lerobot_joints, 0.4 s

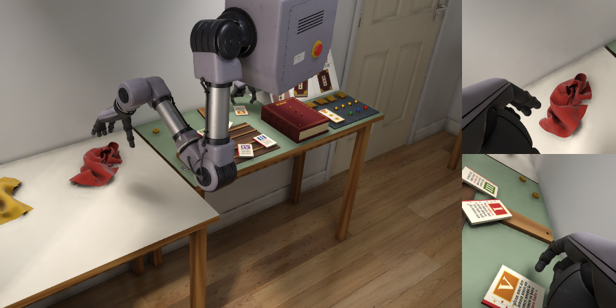R joints 13 34 64 69 -64 -70, 465 -467 44, 0 1 -100, 71 70 1, 42, tips 15 7 120, 24 86 121, 5 44 74, -11 40 66, -27 38 60. L joints -14 9 138 5 -87 6, 370 290 237, 0 0 -100, -100 0 0, 96, tips 15 12 123, 26 -105 124, 5 -106 125, -16 -106 122, -40 -102 103. Torso joints 677. Base. Camera -693 1082 1039, 51 -66 -55, -77 -64 4
{"right_j1.pos": 12.5, "right_j2.pos": 33.8, "right_j3.pos": 64.2, "right_j4.pos": 68.9, "right_j5.pos": -64.4, "right_j6.pos": -69.9, "right_grip.pos": 44, "right_thumb_x.pos": 15.2, "right_thumb_y.pos": 7.3, "right_thumb_z.pos": 119.6, "right_index_x.pos": 24.2, "right_index_y.pos": 85.7, "right_index_z.pos": 121.0, "right_middle_x.pos": 5.0, "right_middle_y.pos": 43.5, "right_middle_z.pos": 74.2, "right_ring_x.pos": -11.3, "right_ring_y.pos": 40.2, "right_ring_z.pos": 66.2, "right_little_x.pos": -27.1, "right_little_y.pos": 37.7, "right_little_z.pos": 59.5, "left_j1.pos": -13.9, "left_j2.pos": 8.6, "left_j3.pos": 138.0, "left_j4.pos": 5.4, "left_j5.pos": -86.7, "left_j6.pos": 6.4, "left_grip.pos": 100, "left_thumb_x.pos": 15.0, "left_thumb_y.pos": 12.0, "left_thumb_z.pos": 123.1, "left_index_x.pos": 25.9, "left_index_y.pos": -105.4, "left_index_z.pos": 124.4, "left_middle_x.pos": 5.0, "left_middle_y.pos": -106.2, "left_middle_z.pos": 125.3, "left_ring_x.pos": -16.1, "left_ring_y.pos": -106.3, "left_ring_z.pos": 121.7, "left_little_x.pos": -39.7, "left_little_y.pos": -102.0, "left_little_z.pos": 103.2, "t1.pos": 677.2, "forward.pos": 0.0, "left.pos": 0.0, "turn_left.pos": 0.0}

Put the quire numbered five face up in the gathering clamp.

{"right_j1.pos": 12.1, "right_j2.pos": 32.8, "right_j3.pos": 63.9, "right_j4.pos": 68.1, "right_j5.pos": -63.6, "right_j6.pos": -70.1, "right_grip.pos": 45, "right_thumb_x.pos": 15.3, "right_thumb_y.pos": 6.4, "right_thumb_z.pos": 120.2, "right_index_x.pos": 24.1, "right_index_y.pos": 86.5, "right_index_z.pos": 121.2, "right_middle_x.pos": 5.0, "right_middle_y.pos": 43.7, "right_middle_z.pos": 74.8, "right_ring_x.pos": -11.3, "right_ring_y.pos": 40.2, "right_ring_z.pos": 66.3, "right_little_x.pos": -27.0, "right_little_y.pos": 37.7, "right_little_z.pos": 58.9, "left_j1.pos": -14.0, "left_j2.pos": 8.7, "left_j3.pos": 138.0, "left_j4.pos": 5.5, "left_j5.pos": -86.7, "left_j6.pos": 6.5, "left_grip.pos": 100, "left_thumb_x.pos": 15.0, "left_thumb_y.pos": 11.9, "left_thumb_z.pos": 123.1, "left_index_x.pos": 25.9, "left_index_y.pos": -105.4, "left_index_z.pos": 124.4, "left_middle_x.pos": 5.0, "left_middle_y.pos": -106.2, "left_middle_z.pos": 125.3, "left_ring_x.pos": -16.1, "left_ring_y.pos": -106.3, "left_ring_z.pos": 121.7, "left_little_x.pos": -39.7, "left_little_y.pos": -102.0, "left_little_z.pos": 103.2, "t1.pos": 677.2, "forward.pos": 0.0, "left.pos": 0.0, "turn_left.pos": 0.0}
